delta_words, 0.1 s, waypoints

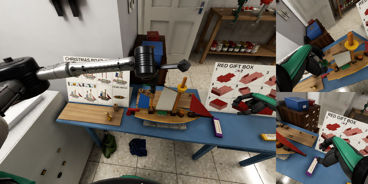R 464 450 312, -41 90 11, 11 -7 99, 30, tips 15 24 124, 24 69 125, 7 69 125, -10 41 66, -22 40 59. L 64 349 361, 11 99 3, -12 5 -99, 39, tips 14 -19 124, 24 -73 125, 7 -73 126, -10 -41 61, -22 -40 55. Base. Head 12 45. Camera 632, 0 73 68, 100 1 0

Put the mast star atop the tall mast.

R right 0 tipleft 1 open 1t500499500i500500500r500500500l500500499 L left 9 up 34 tipaway 1 close 1t500499500i500500500m500500500r500502503l501501504 B500500500
